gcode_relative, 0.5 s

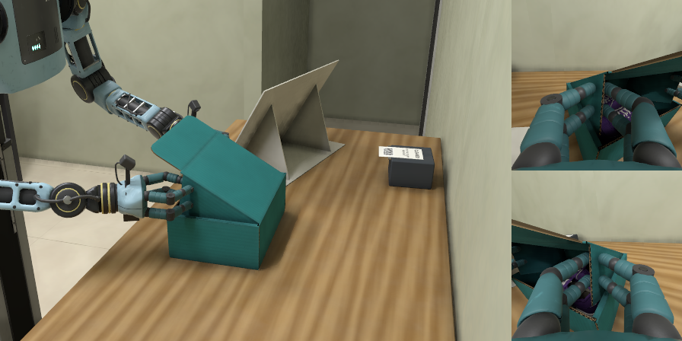R 468 -200 145, 94 34 -6, 33 -93 -14, 8, tips 19 -14 131, 19 10 128, -19 10 129, -19 -14 131. L 502 43 146, 80 -60 -6, -59 -80 14, 7, tips 18 14 131, 19 -9 129, -19 -11 129, -19 13 131. Base. Camera 709 -1193 636, -9 91 -40, 99 11 1

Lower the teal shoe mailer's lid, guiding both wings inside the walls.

T1 G91 G1 X-14.4 Y1.8 Z1.4 A-0.1 B0.0 C0.1 S16.8
T1 M100 (thumb) 0.0 1.1 0.4
T1 M100 (index) 0.0 0.6 1.2
T1 M100 (middle) 0.0 3.5 1.7
T2 G91 G1 X-13.2 Y1.9 Z1.3 A0.0 B0.0 C0.0 S16.1
T2 M100 (index) 0.0 -2.5 1.1
T2 M100 (middle) 0.0 -2.5 1.2
